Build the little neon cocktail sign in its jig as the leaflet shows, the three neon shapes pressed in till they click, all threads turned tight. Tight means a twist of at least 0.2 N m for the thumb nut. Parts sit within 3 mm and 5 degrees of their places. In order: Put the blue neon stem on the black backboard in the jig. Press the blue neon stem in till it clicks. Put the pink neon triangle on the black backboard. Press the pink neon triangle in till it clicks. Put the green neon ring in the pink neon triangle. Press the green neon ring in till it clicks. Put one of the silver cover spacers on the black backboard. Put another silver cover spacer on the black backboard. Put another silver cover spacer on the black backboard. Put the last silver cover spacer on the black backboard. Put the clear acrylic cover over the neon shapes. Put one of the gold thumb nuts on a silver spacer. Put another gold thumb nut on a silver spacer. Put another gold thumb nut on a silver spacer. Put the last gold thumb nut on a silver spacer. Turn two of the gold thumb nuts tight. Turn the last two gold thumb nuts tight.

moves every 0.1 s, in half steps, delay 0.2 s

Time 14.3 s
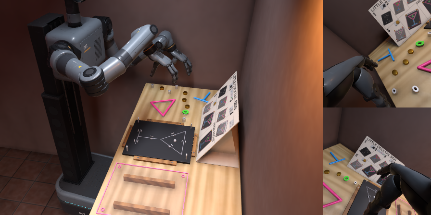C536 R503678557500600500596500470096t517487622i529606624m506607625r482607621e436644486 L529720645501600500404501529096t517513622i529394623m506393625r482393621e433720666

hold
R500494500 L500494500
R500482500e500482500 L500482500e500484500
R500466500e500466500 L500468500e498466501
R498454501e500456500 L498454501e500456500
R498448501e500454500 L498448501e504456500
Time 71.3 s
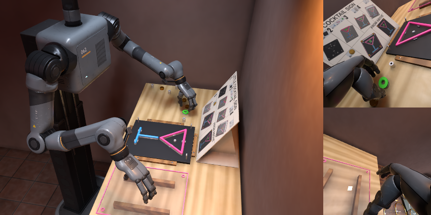C536 R479709418500600500579500439096t517487622i529606623m506607625r482607621e384697464 L535741580500600500425500566045t517484624i526423625m506423625r487460567e444673643

L500514500
L500506500
hold
hold
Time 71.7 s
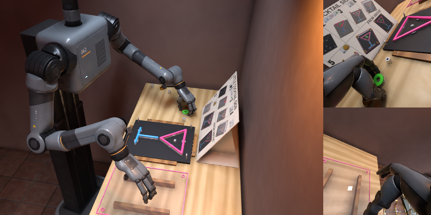C536 R479709418500600500579500439096t517487622i529606623m506607625r482607621e384697464 L535747580501600500425501566045t517484624i526423625m506423624r487460567e444676641

L498504498t500499500m500499500
L496502494t500496500i500503500m500502500
Lt500494500i500505500m500505500
hold
Lt500495500i500505500m500505500
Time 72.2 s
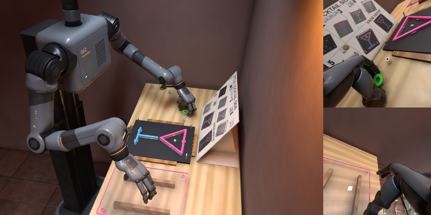C536 R479709418500600500579500439096t517487622i529606623m506607625r482607621e384697464 L535747580500600500424500566044t517484624i526423625m506423624r487460567e443676641

Lt500495500i500505500m500505500
L500502500i500505500m500505500
Lt500494500i499505500m500505500
Lt500499500i499505500m500505500
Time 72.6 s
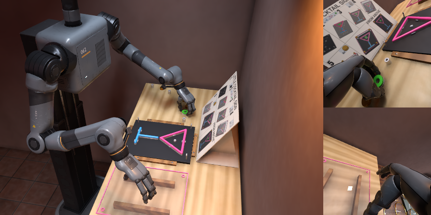C536 R478709418500600500579500439096t517487622i529606623m506607625r482607621e384697464 L535747580500600500425500566034t516480624i526429625m506430624r487460567e443676641

L500502500t501495499i500502499m500501499r500500499
Lt501487497i500505498m500504498r500500497
Lt502479495i499507498m500506497
Lt502478494i499509498m500508497r500500497
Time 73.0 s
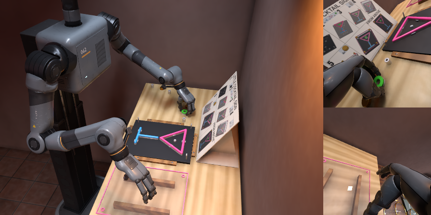C536 R479709418500600500579500439096t517487622i529606623m506607625r482607621e384697464 L535747579500600500425500566030t516480624i525433625m506433624r487460567e443676641

L500496500t502479495i499510498m500509497r500500497
L500472500r500500497
L502444502i499511497r500500497
L502428500r500500497
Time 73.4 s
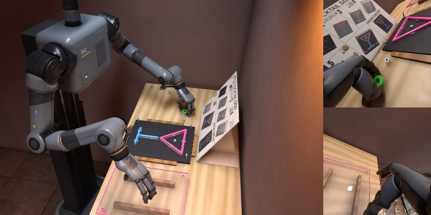C536 R479709418500600500579500439096t517487622i529606623m506607625r482607621e384697464 L534746580500600500425500566027t516477623i525433625m506433624r487460563e443676641

L498428492500498500500
L491440464500494502500r500499497
L483458435500490502500
L476480409500486500500
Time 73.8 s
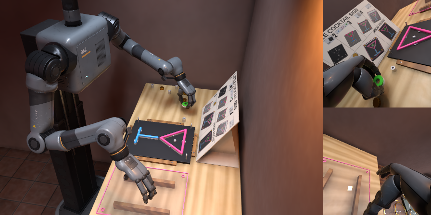C536 R479709418500600500579500439096t517487622i529606623m506607625r482607621e384697464 L534732578500600500424500565027t516477623i525433625m506433624r487460559e443671645

L472494397500482500500r500499499
L472498391500482500500
L470500391500482500500
L470502391500484500500
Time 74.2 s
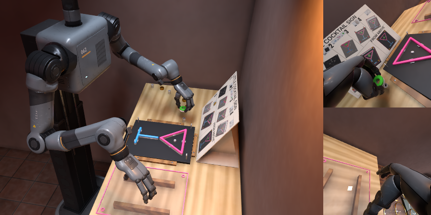C536 R479709418500600500579500439096t517487622i529606623m506607625r482607621e384697464 L529728559500600499417500555027t516477623i525433625m506433624r487458557e444681636

L472502393500484500500
L472502393500484498500
L472504399500484498500
L479514421500488500500
